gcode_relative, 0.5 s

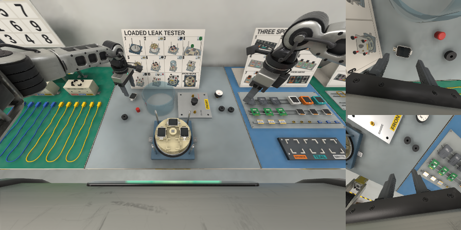R 400 -290 198, 0 0 -100, 71 -71 0, 40. L 563 236 67, -1 1 -100, -97 26 1, 66. Base. Head 0 58. Camera 109 0 525, 53 0 -85, 0 -100 0

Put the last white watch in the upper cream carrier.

T2 G91 G1 X0.4 Y-1.9 Z-11.9 A-0.5 B-0.1 C0.5 S66.2
